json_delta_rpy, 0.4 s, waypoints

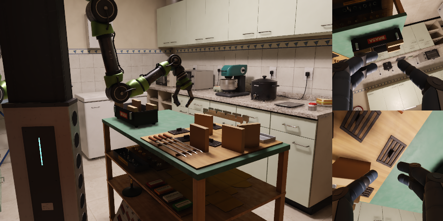R 258 -603 186, 17 6 -98, 42 90 13, 33, tips 0 -26 146, 12 24 146, -12 25 146. L 439 79 290, 53 -60 -60, 85 41 34, 33, tips 0 26 146, 12 -25 147, -12 -25 147. Base. Camera -1145 -461 440, 98 -3 -20, -4 -100 -2

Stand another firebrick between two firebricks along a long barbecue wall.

{"right": {"position": {"x": -106.8, "y": -135.2, "z": -0.6}, "rotation": {"roll": 1.7, "pitch": -0.9, "yaw": -24.1}, "thumb": {"thumb_x": 0.0, "thumb_y": 0.1, "thumb_z": 0.0}, "index": {"index_x": 0.0, "index_y": -0.1, "index_z": -0.1}, "middle": {"middle_x": 0.0, "middle_y": -0.3, "middle_z": -0.1}}, "left": {"position": {"x": -0.1, "y": -0.5, "z": 0.1}, "thumb": {"thumb_x": 0.0, "thumb_y": 0.3, "thumb_z": 0.1}, "index": {"index_x": 0.0, "index_y": 0.2, "index_z": -0.5}, "middle": {"middle_x": 0.0, "middle_y": 0.2, "middle_z": -0.5}}, "base": {"forward": -0.1, "left": 0.0, "turn_left": 0.0}}
